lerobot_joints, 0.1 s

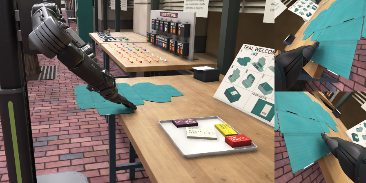R joints 5 85 -53 126 25 -21 38, 331 -285 791, 2 1 -100, 82 57 2, 22, tips 47 87 62, 22 118 84, 1 126 89, -15 121 82, -33 101 74. L joints 17 85 -66 127 24 -23 39, 333 276 791, 1 0 -100, -82 58 -1, 23, tips 47 -87 63, 22 -118 84, 3 -126 88, -15 -122 81, -33 -104 71. Torso joints 731. Base. Camera 119 -1387 1236, 25 92 -29, 97 -26 1
{"right_j1.pos": 4.5, "right_j2.pos": 85.5, "right_j3.pos": -53.5, "right_j4.pos": 126.0, "right_j5.pos": 24.6, "right_j6.pos": -21.1, "right_j7.pos": 38.5, "right_grip.pos": 27, "right_thumb_x.pos": 46.9, "right_thumb_y.pos": 87.3, "right_thumb_z.pos": 62.5, "right_index_x.pos": 21.6, "right_index_y.pos": 118.1, "right_index_z.pos": 84.5, "right_middle_x.pos": 1.1, "right_middle_y.pos": 125.7, "right_middle_z.pos": 89.1, "right_ring_x.pos": -15.1, "right_ring_y.pos": 121.4, "right_ring_z.pos": 82.2, "right_little_x.pos": -33.1, "right_little_y.pos": 101.1, "right_little_z.pos": 74.3, "left_j1.pos": 17.4, "left_j2.pos": 84.6, "left_j3.pos": -66.0, "left_j4.pos": 126.5, "left_j5.pos": 24.4, "left_j6.pos": -23.0, "left_j7.pos": 39.0, "left_grip.pos": 28, "left_thumb_x.pos": 46.5, "left_thumb_y.pos": -87.2, "left_thumb_z.pos": 62.7, "left_index_x.pos": 22.3, "left_index_y.pos": -118.5, "left_index_z.pos": 84.1, "left_middle_x.pos": 2.8, "left_middle_y.pos": -126.5, "left_middle_z.pos": 88.3, "left_ring_x.pos": -14.5, "left_ring_y.pos": -121.7, "left_ring_z.pos": 81.4, "left_little_x.pos": -33.2, "left_little_y.pos": -103.6, "left_little_z.pos": 71.4, "t1.pos": 730.6, "forward.pos": 0.0, "left.pos": 0.0, "turn_left.pos": 0.0}

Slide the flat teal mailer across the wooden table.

{"right_j1.pos": 7.3, "right_j2.pos": 83.4, "right_j3.pos": -54.4, "right_j4.pos": 124.2, "right_j5.pos": 31.6, "right_j6.pos": -23.0, "right_j7.pos": 31.3, "right_grip.pos": 26, "right_thumb_x.pos": 46.9, "right_thumb_y.pos": 87.1, "right_thumb_z.pos": 63.1, "right_index_x.pos": 22.4, "right_index_y.pos": 120.8, "right_index_z.pos": 80.9, "right_middle_x.pos": 4.6, "right_middle_y.pos": 121.9, "right_middle_z.pos": 92.7, "right_ring_x.pos": -14.6, "right_ring_y.pos": 120.6, "right_ring_z.pos": 82.2, "right_little_x.pos": -33.1, "right_little_y.pos": 102.8, "right_little_z.pos": 71.6, "left_j1.pos": 19.4, "left_j2.pos": 82.6, "left_j3.pos": -66.5, "left_j4.pos": 124.6, "left_j5.pos": 29.5, "left_j6.pos": -24.1, "left_j7.pos": 34.1, "left_grip.pos": 27, "left_thumb_x.pos": 46.8, "left_thumb_y.pos": -87.6, "left_thumb_z.pos": 63.0, "left_index_x.pos": 22.7, "left_index_y.pos": -120.1, "left_index_z.pos": 81.4, "left_middle_x.pos": 4.8, "left_middle_y.pos": -125.5, "left_middle_z.pos": 89.3, "left_ring_x.pos": -14.7, "left_ring_y.pos": -121.1, "left_ring_z.pos": 81.7, "left_little_x.pos": -33.0, "left_little_y.pos": -102.8, "left_little_z.pos": 72.0, "t1.pos": 730.0, "forward.pos": 0.2, "left.pos": -0.2, "turn_left.pos": 0.0}
